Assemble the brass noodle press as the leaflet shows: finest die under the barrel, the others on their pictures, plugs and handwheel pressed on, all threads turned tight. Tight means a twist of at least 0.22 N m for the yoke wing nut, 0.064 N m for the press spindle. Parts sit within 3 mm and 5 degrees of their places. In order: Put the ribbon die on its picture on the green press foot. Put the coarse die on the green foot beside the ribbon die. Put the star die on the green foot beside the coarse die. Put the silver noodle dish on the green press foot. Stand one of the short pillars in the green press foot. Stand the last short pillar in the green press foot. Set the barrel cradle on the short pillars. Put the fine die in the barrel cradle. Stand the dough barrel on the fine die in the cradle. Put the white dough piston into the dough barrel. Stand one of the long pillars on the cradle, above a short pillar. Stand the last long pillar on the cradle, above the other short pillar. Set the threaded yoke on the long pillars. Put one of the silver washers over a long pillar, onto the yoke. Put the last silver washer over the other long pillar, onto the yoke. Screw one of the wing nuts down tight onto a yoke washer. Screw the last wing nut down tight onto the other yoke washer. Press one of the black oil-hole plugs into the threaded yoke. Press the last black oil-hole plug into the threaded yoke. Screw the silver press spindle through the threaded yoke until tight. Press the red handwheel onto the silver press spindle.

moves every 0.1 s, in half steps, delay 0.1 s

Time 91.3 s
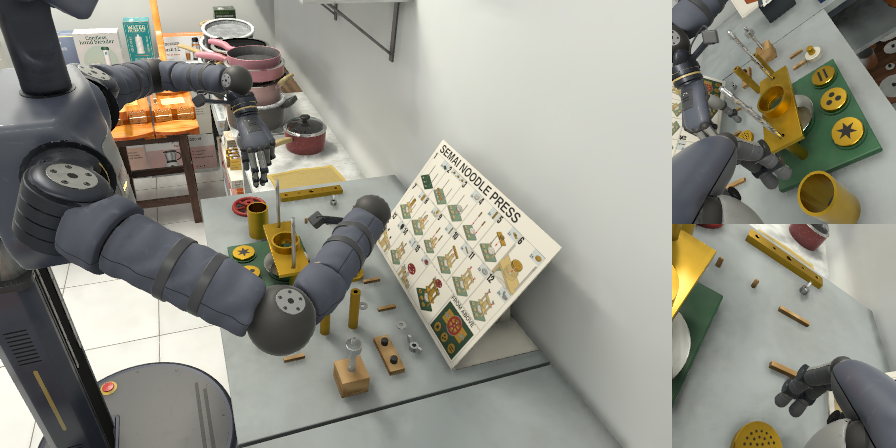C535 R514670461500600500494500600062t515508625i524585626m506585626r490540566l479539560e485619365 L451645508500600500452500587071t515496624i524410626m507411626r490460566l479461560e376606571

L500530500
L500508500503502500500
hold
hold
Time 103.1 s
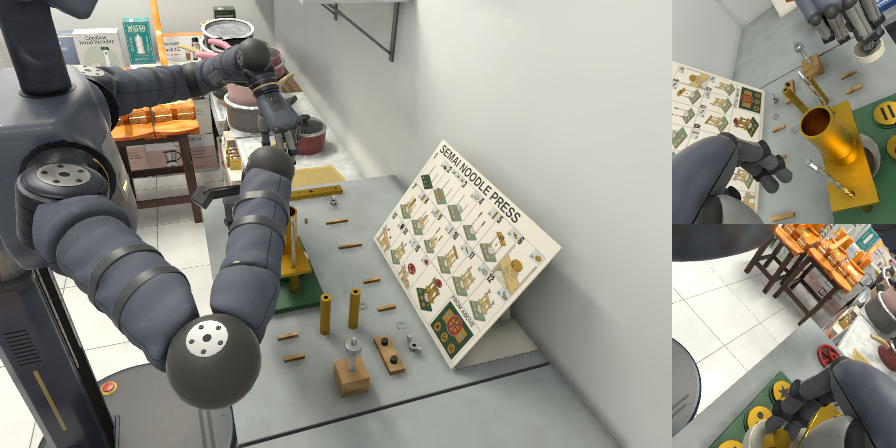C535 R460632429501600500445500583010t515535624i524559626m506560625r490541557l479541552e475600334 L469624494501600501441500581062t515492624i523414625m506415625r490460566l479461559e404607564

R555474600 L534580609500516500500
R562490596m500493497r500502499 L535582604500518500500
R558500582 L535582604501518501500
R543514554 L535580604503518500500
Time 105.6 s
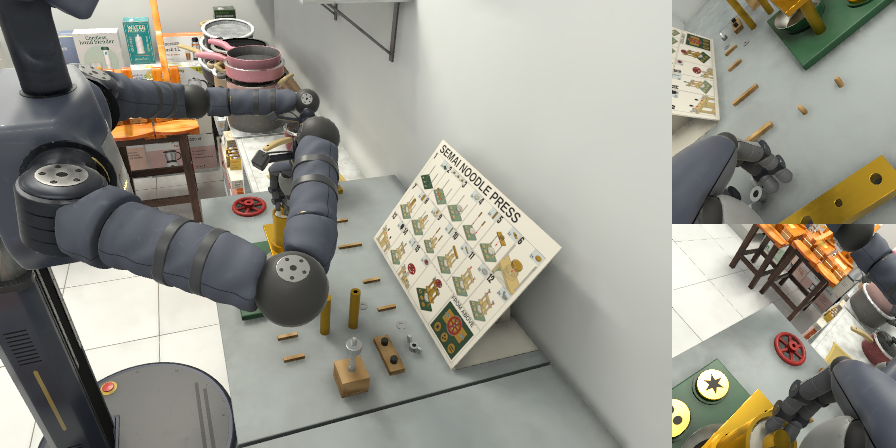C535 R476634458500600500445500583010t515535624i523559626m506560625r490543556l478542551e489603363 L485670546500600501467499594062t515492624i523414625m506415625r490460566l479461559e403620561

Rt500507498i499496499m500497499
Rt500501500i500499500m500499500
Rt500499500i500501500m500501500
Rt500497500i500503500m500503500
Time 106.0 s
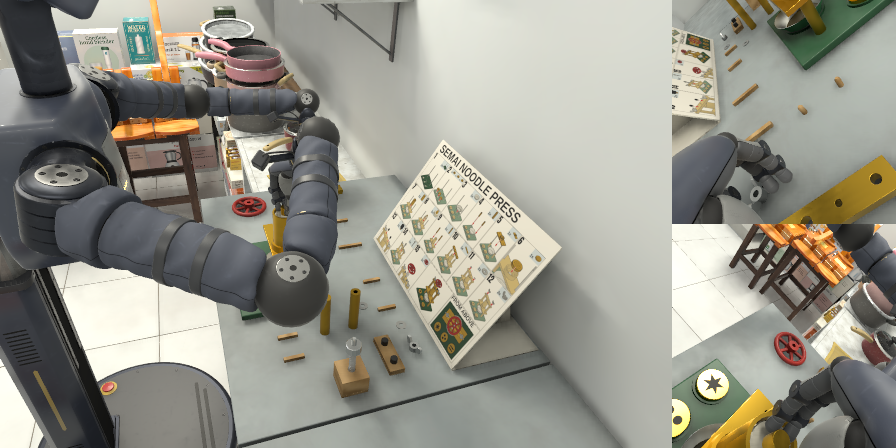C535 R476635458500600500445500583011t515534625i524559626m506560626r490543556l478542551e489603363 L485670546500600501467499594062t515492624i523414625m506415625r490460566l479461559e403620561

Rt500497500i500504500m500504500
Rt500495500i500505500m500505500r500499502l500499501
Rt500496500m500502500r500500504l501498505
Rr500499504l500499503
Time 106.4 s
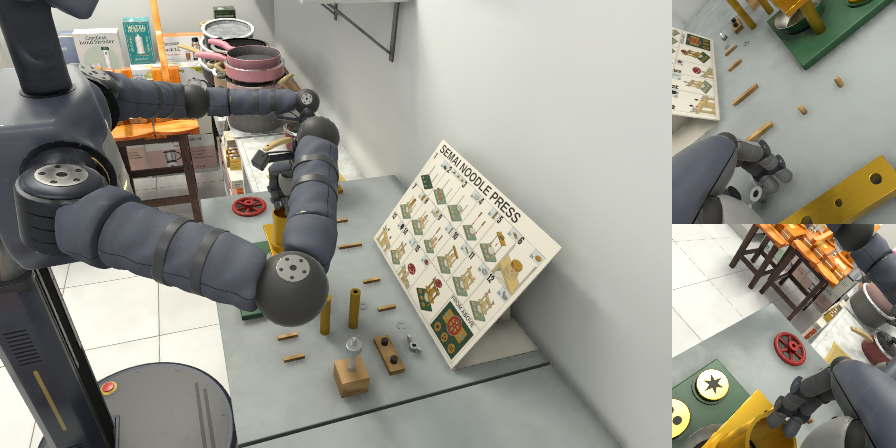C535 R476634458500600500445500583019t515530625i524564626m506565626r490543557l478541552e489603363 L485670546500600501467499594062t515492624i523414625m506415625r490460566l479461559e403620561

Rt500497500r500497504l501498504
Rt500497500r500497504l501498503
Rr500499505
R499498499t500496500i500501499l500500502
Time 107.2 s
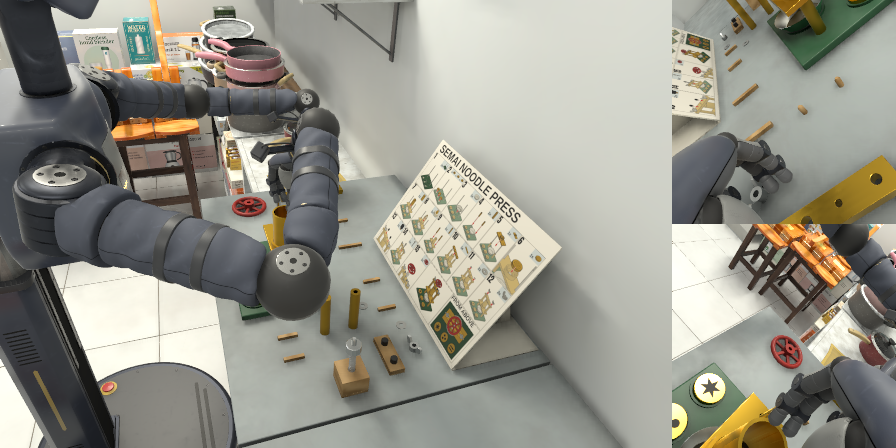C535 R476629458500600500445500583024t515526624i524566625m506565626r490540566l479539559e490600363 L485670546500600501467499594062t515492624i523414625m506415625r490460566l479461559e403620561

R523442429500494500500t500502500
R534472399500494500500
R543506383500492500500e460504410
R549532386500492500500e454510413
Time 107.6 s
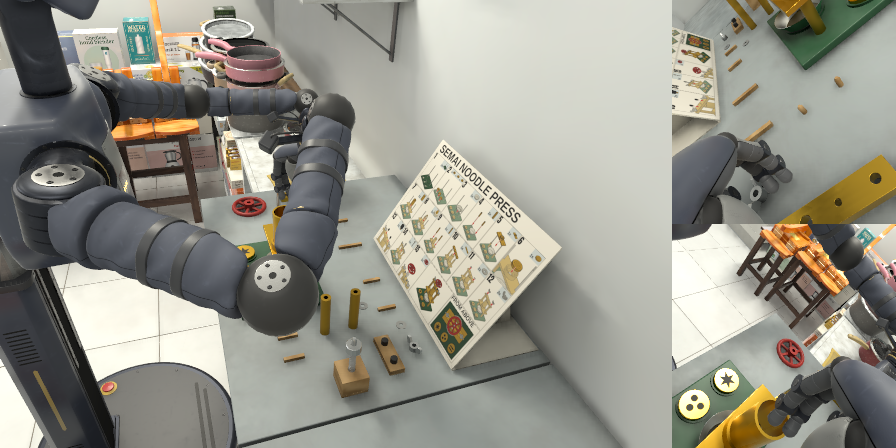C535 R482620441500600500441500581022t515528624i524566626m506565626r490540566l479539559e486596353 L485670546500600501467499594062t515492624i523414625m506415625r490460566l479461559e403620561

R553556402500492500500e458520433
R554580422497492500500e468524455
R553596441497492500500
R550598453499494499500
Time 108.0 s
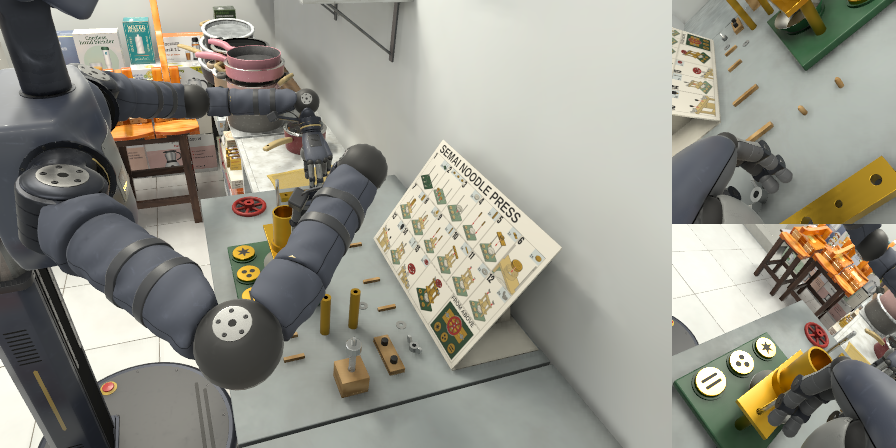C535 R492631423500600501437499578022t515528624i524566626m506565626r490540566l479539559e478600338 L485669546500600501467499594062t515492624i523414625m506415625r490460566l479461559e403620561

R534584468499496499500 L500500500
R516564485
R504540496
R500518500
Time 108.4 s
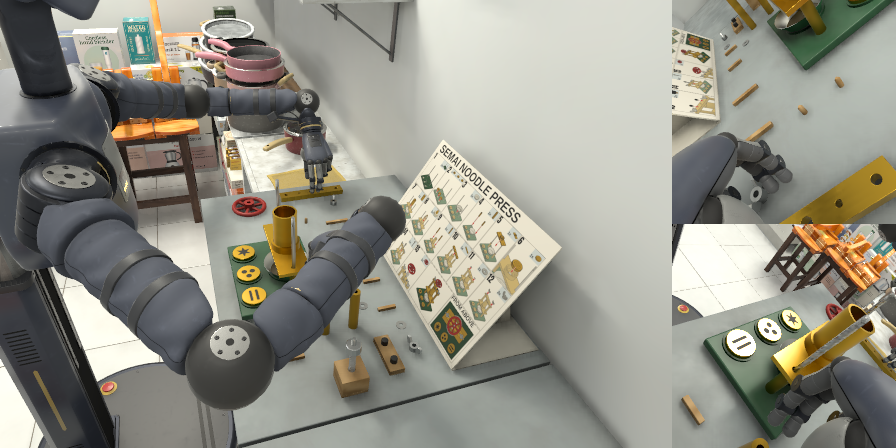C535 R500650416500600500434500576022t515528624i524566626m506565626r490540566l479539559e475606335 L485670546500600501467499594062t515492624i523414625m506415625r490460566l479461559e403620561

hold
hold
R499518501t500496500i500504500m500504500 Lt500496500i500504500m500504500
R499536501t500495500i500505500m500506500 Lt500489500i500511500m500511500
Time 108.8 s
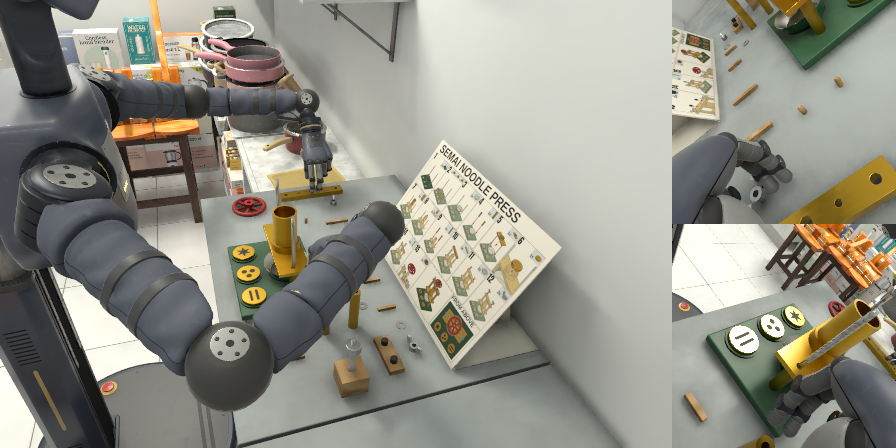C535 R500651416500600500435500576023t515528624i524566626m506565626r490540566l479539559e475606335 L485670546500600501467499594062t515491624i523414625m506415625r490460566l479461559e403620561

R499540501 Lt500493500i500504500m500504500r500500499
R500534500 Lt500499500i500502500m500502500r500501500
R500520500 Lt500497500i500504500m500503500r500501500
Lt500491499i500506500m500507499r500500499l500500499
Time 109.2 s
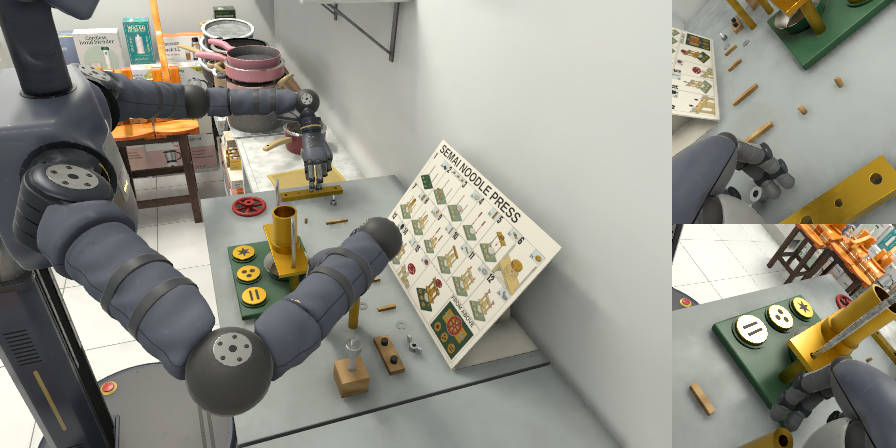C535 R500659416500600500435500576032t515523624i524571626m506571626r490540566l479539559e474609336 L485670546500600501467499594049t515485625i523421625m506421626r490460566l479461559e403620561

R500500500 Lt500498500i500503500m500503500r500499500l500500501
Lt500494499i500504499m500504499r500499500l500500499
Rt500505500i500495500m500495500 Lt500502500i501500500m500499500l500500501
Ri500494500m500494500 Li500499500
Rt500505500i500493500m500494500
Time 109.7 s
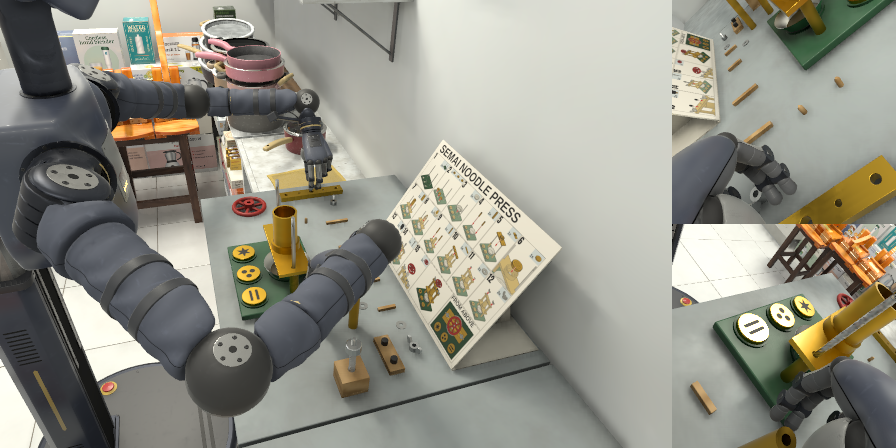C535 R500660416500600500435500576030t515524624i524570626m506570626r490540566l479539559e474610336 L485670546500600501467499594036t515478624i524427625m506427625r490459566l479461559e403620561

Rt500504500i500493499m500494499
Rt500504500i500493499m500494499
Rt500504500i500494500m500495500
Rt500504500i500496500m500495500
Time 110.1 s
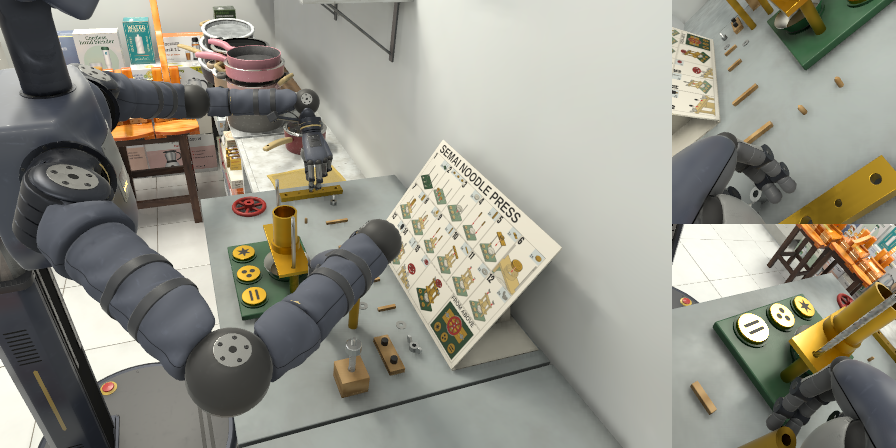C535 R500659416500600500435500576017t515530624i524561625m506563625r490540566l479539559e474610336 L485670546500600501467499594040t515480624i523425625m506426625r490459566l479461560e403620561

Rt500501500i499500500m500500499
Rt501509497i499497498m500497498r500500499l500501499
Rt502516494i499493497m500494496r500500497l501501498
R500496500t502520493i499490496m500491496l501501497
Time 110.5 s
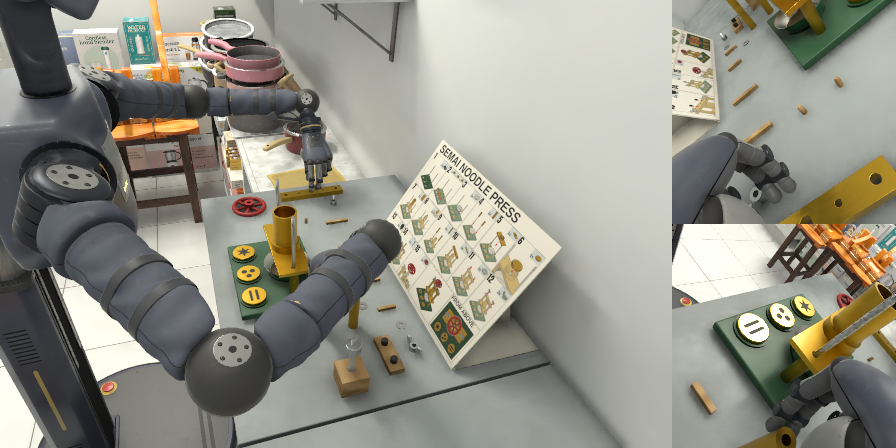C535 R500659416500600500435500576012t515532624i524559625m506560625r490540565l478539558e474610336 L485670546500600501467499594040t515480624i523425625m506426625r490459566l479461560e403620561

R500476500t502518494r500500497e503488500
R499452501m499491496r500500497l500500498e504478498
R499428501500496500500r500500497l500500498e507474501
R499410501500494500500r500500497l500500498e510470504
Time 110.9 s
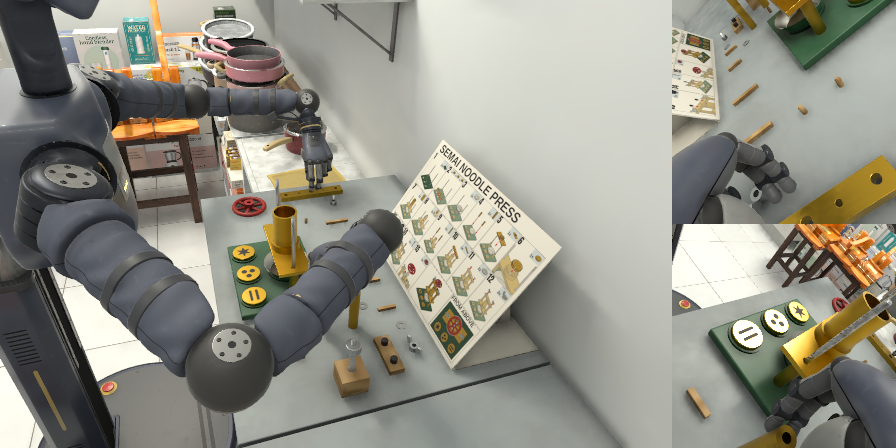C535 R500653416500600500434500575010t515534624i525558625m506559625r490540561l479540555e475607335 L485670546500600501467499594040t515480624i523425625m506426625r490459566l479461560e403620561

R499390501500492500500
R495378506500490500500r500501497l500501498
R486378522500486500500
R472386540499484501500
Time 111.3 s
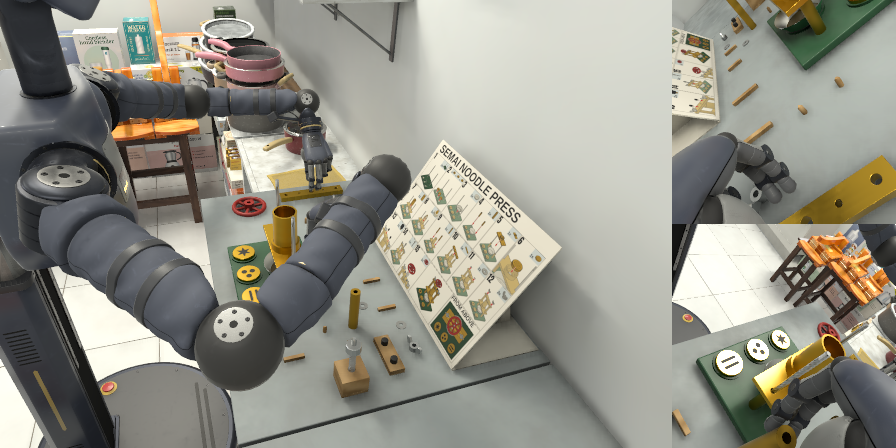C535 R499629417501600500429500571010t515534624i525558625m506559624r490541558l479541553e478600338 L485670546500600501467499594040t515480624i523425625m506426625r490459566l479461560e403620561

R458400559499484501500i497490497m500492497r499501499l500501498e537458558
R447416574500484500500
R443430578500484500500
R446444575500486500500t501517494i498490496r500501499
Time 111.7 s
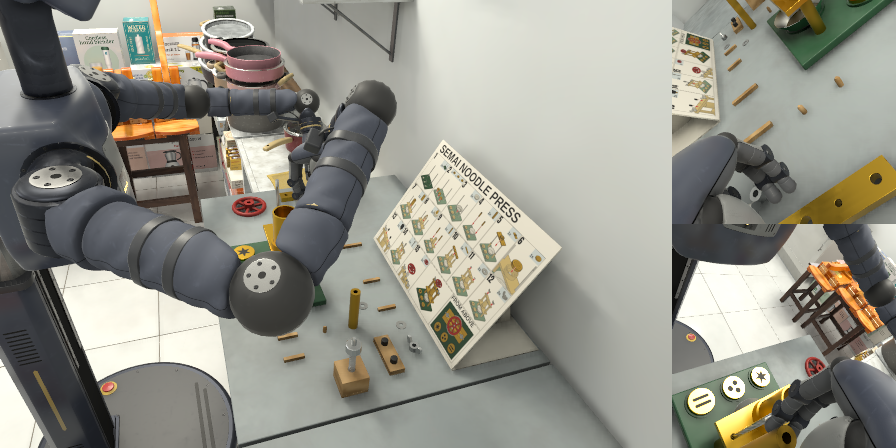C535 R489609430500600500421501562010t515534624i524558625m506559625r490542557l478542551e485592349 L485670546500600501467499594040t515480624i523425625m506426625r490459566l479461560e403620561

R462472554500490500500
R479498529501494501500
R491506510
hold
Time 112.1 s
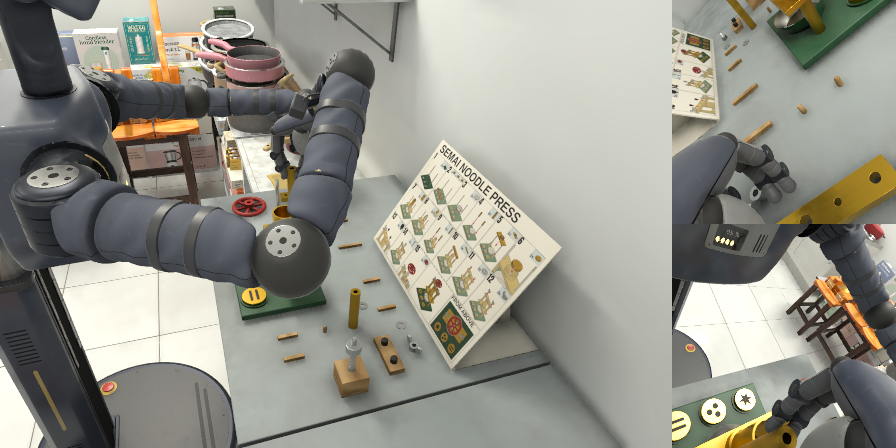C535 R483604440500600499417501556010t515534624i524558625m506559625r490542556l478542551e490589361 L485670547500600501467499594040t515480624i523425625m506426625r490459566l479461560e403620561

hold
hold
R500500500
R501502499501500501500
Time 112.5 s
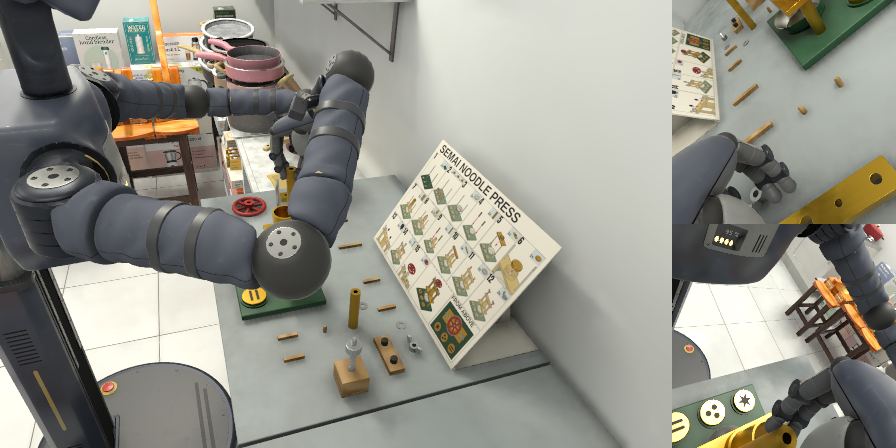C535 R482605441500600500417500556010t515534624i524558625m506559625r490542556l478542551e490590361 L485670546500600501467499594040t515480624i523425625m506426625r490459566l479461560e403620561

R501506499503500503500
R501508499503500503500
R501508499503500503500
R500508500
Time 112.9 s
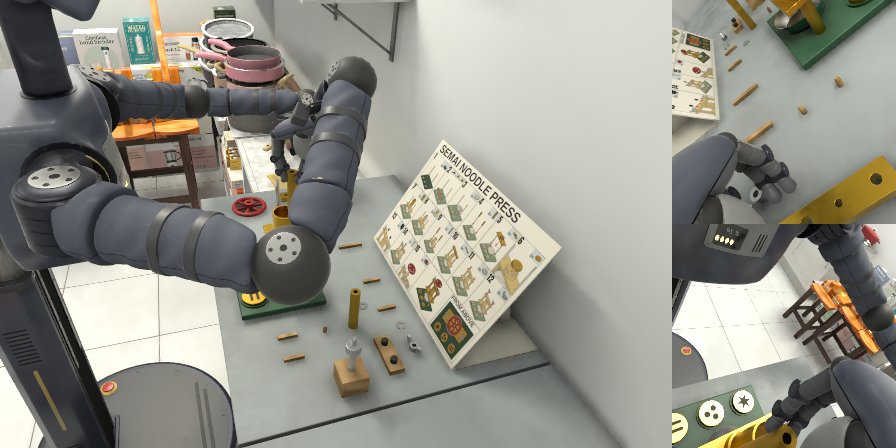C535 R483606440498600502417498556010t515534624i524558625m506559625r490542556l478542551e489591360 L485670546500600501467499594040t515480624i523425625m506426625r490459566l479461560e403620561

R500508500
R499508499
R499508499
hold
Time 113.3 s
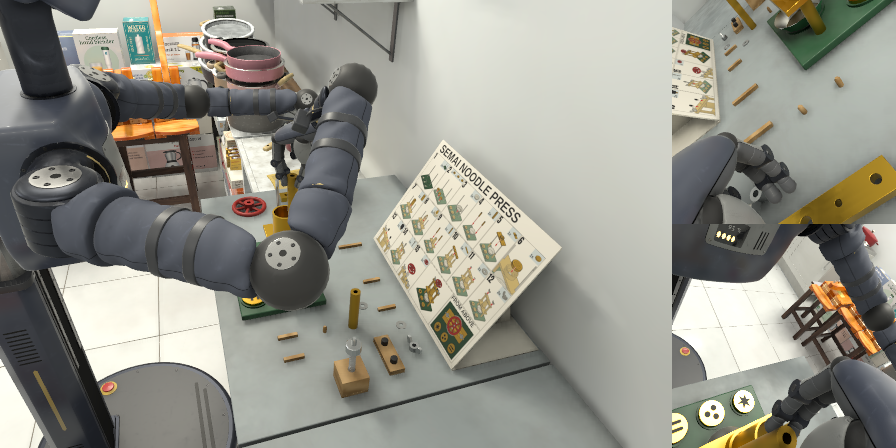C535 R482608440498600502417497556010t515534624i524558625m506559625r490542556l478542551e489592359 L485670546500600501467499594040t515480624i523425625m506426625r490459566l479461560e403620561

hold
hold
R500522500e498506496
R500546500e495518488
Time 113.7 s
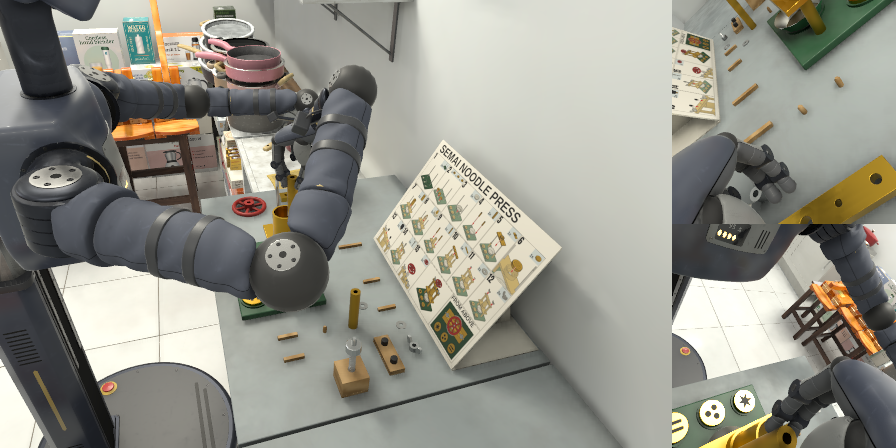C535 R483609440498600502417497556010t515534624i524558625m506559625r490542556l478542551e489593359 L485670546500600501467499594040t515480624i523425625m506426625r490459566l479461560e403620561

R500564500e494528486
R499570499e492532485
R499574499e492534488
R500570500e492530488
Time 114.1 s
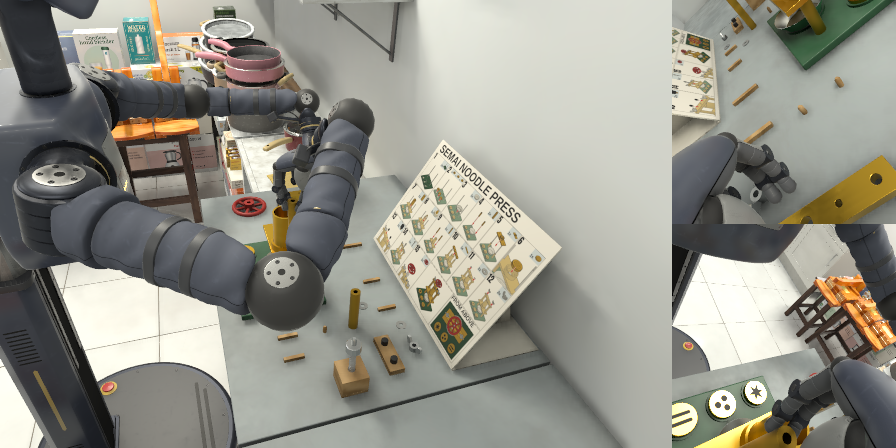C535 R482623440498600502417497556010t515534624i524558625m506559625r490542556l478542551e488598357 L485670546500600501467499594040t515480624i523425625m506426625r490459566l479461560e403620561

R500562500503500500500
R499552499
R499538499
R499522501
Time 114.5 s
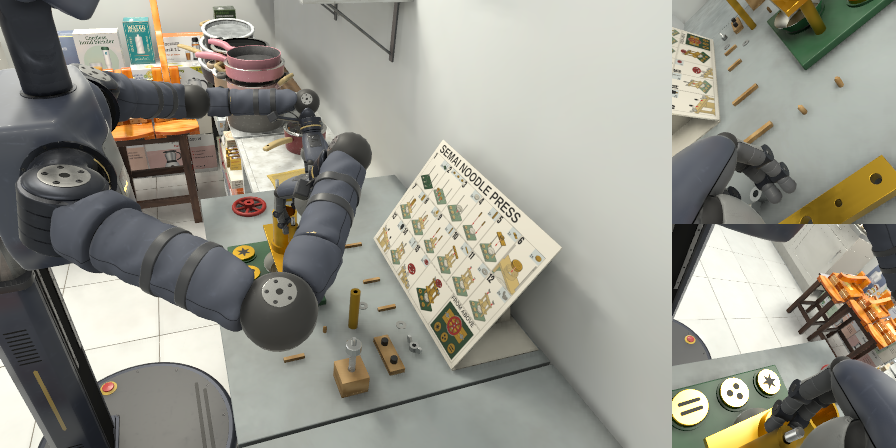C535 R482636440498600503417496556010t515534624i524558625m506559625r490542556l478542551e486604354 L485670546500600501467499594040t515480624i523425625m506426625r490459566l479461560e403620561

R499508501
hold
hold
hold
hold
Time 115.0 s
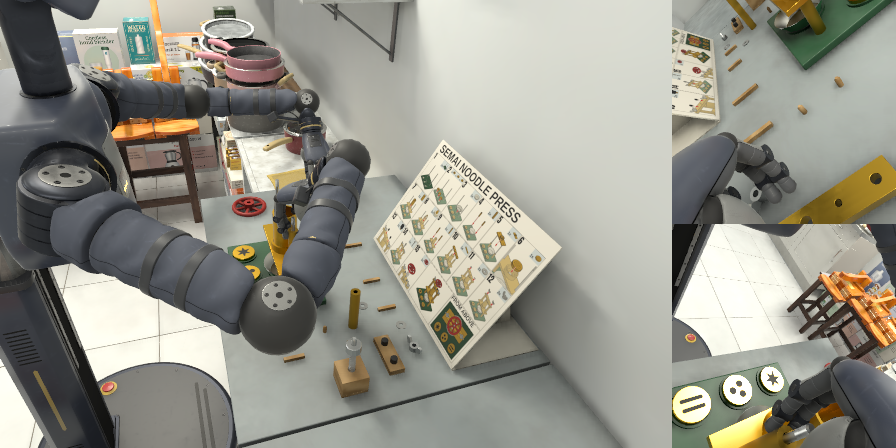C535 R482638441498600503417496556010t515534624i524558625m506559625r490542556l478542551e486606354 L485670546500600501467499594040t515480624i523425625m506426625r490459566l479461560e403620561

R500500500t502513496i498492497m500493497r500501500
Rt500504499i499497499m500498499r500501500
Rt500499500i500501500m500501500r500499500
Rt500498500i500502500m500502500r500499500
Rt500497500i500503500m500503500
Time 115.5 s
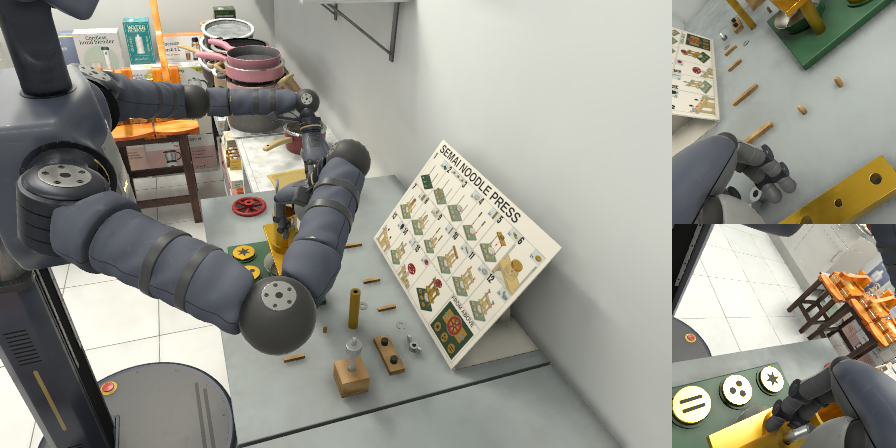C535 R482638441498600504417496556012t515532624i524559625m506560625r490543556l478542551e486606354 L485670546500600501467499594040t515480624i523425625m506426625r490459566l479461560e403620561

Rt500496500i500504500m500504500
Rt500492500i500511500m500510500r500500503l500499504
Ri500509500r500499504l500499503
Rm500505500r500499507l501498505
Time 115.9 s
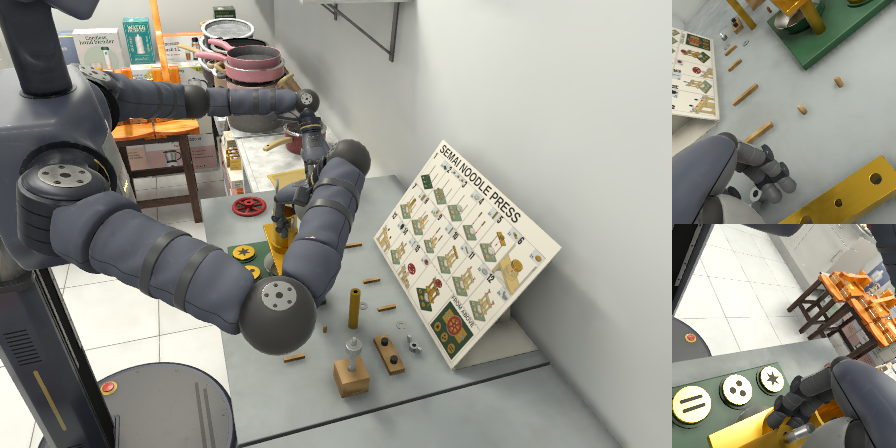C535 R482639441498600503417496556023t515527624i524565625m506566625r490542557l478541551e486606354 L485670546500600501467499594040t515480624i523425625m506426625r490459566l479461560e403620561

Rl500500503
Rr500499504l500500503
R500498500r500500502l500500502
R500494500r500500502
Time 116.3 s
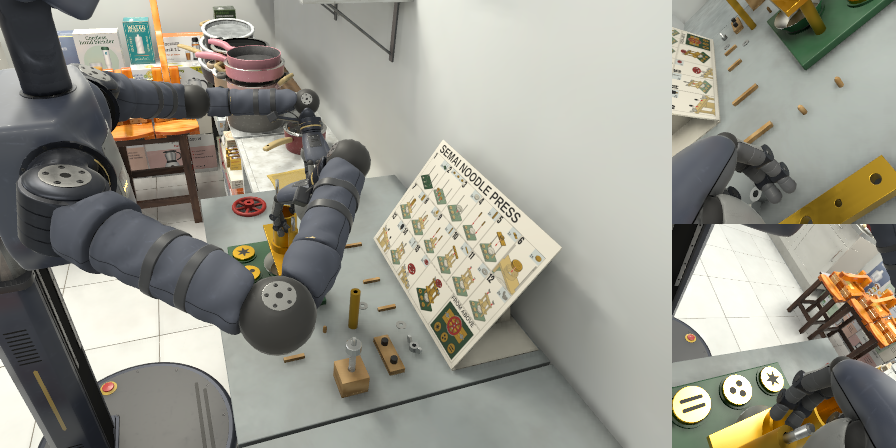C535 R482639441498600503417496556033t514523624i524571625m506571625r490540564l478540556e486606354 L485670546500600501467499594040t515480624i523425625m506426625r490459566l479461560e403620561

R500476500l500500501
R501454499l500500501
R511428494499502499500
R526418483497504500500e506458500
